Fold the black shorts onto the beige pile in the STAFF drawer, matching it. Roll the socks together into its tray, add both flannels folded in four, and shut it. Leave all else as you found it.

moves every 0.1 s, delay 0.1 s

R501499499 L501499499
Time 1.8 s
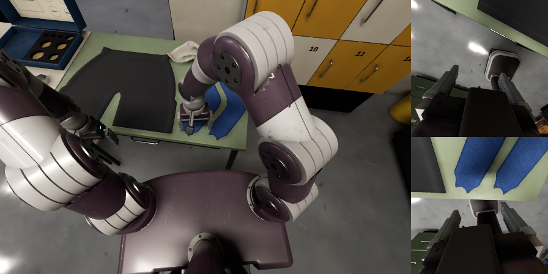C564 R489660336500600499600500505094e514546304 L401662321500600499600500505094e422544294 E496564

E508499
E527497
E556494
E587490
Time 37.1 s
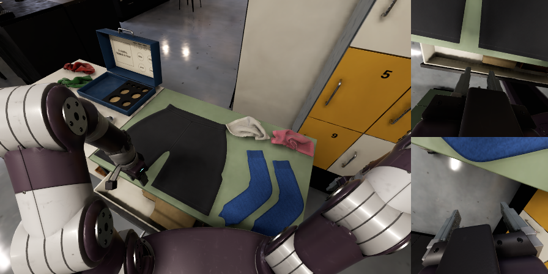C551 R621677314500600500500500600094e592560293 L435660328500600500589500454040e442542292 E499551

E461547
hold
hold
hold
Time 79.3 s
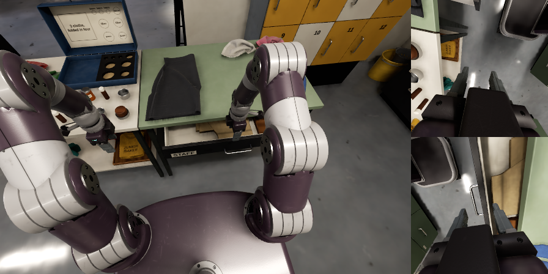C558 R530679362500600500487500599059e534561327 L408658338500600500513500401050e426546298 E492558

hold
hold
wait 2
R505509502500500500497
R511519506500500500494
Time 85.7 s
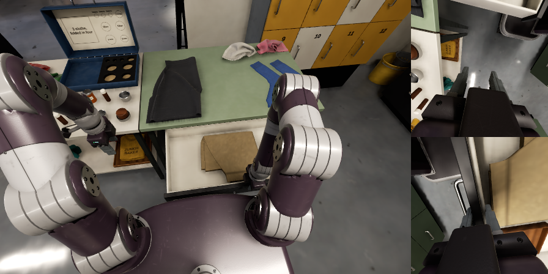C558 R547704313500600501487499599028e551579329 L408658338500600500513500401050e427546298 E492558

R501500493
R501500492
R501500491
hold
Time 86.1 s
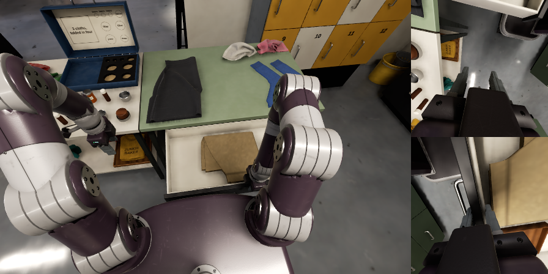C558 R548704312500600502488498599028e552579328 L408659338500600500513500401050e427546297 E492558

hold
R501500496
R500500501498499500522
hold
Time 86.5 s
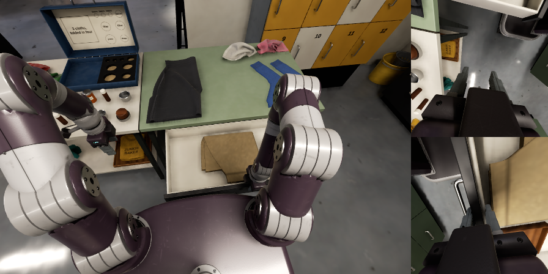C558 R548704312500600501487499599033e551579328 L408658338500600500513500401050e427546297 E492558

R500500502
hold
R500497501
R500484501
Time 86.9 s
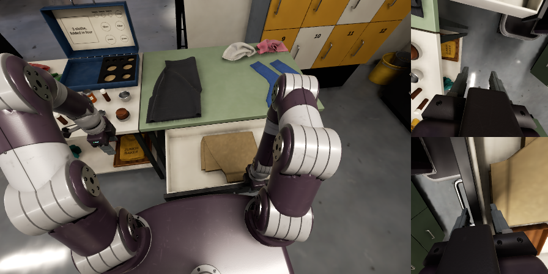C558 R547704313500600500487500599050e550579329 L408658338500600500513500401050e427546298 E492558

R500471501
R500465501
R501465504
R503469515
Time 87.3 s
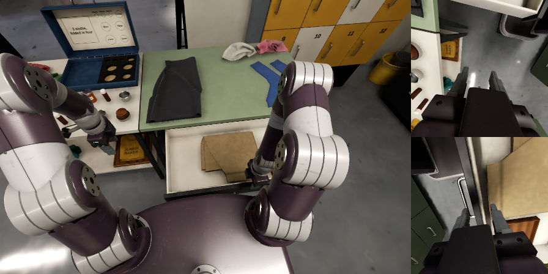C558 R547692314500600500487500599050e549567324 L408658338500600500513500401050e427546298 E492558

R506472528500500500503
R507473534e499476490 Le500501500
R507473534500500500504e499480491
R507474533e499484491
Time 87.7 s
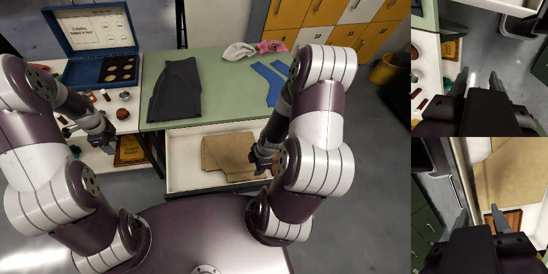C558 R550680326500600500487500599055e548554316 L408659338500600500513500401050e427546298 E492558

R506475531
R504484519
hold
hold
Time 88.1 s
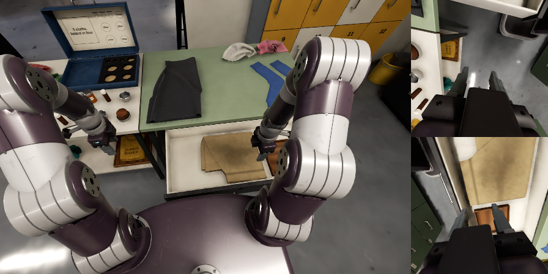C558 R552672337500600500487500599055e548549313 L408659338500600500513500401050e426547298 E492558

hold
hold
hold
R485499511501500500500 L506503510501500500500
R470499524502500500500 L511506521502500500500
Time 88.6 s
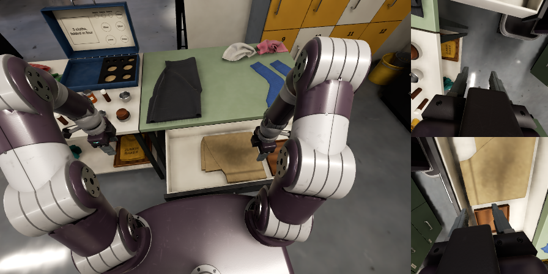C558 R551672338500600500487500599055e548549313 L408659339500600500513500401050e426547298 E492558

R465500528502500501500 L512508525503500500500
R464500528503500501500 L513507525503500500503
R464499527503500501500 L513506524503500500500
R465498526503500501500 L513506524503500500500
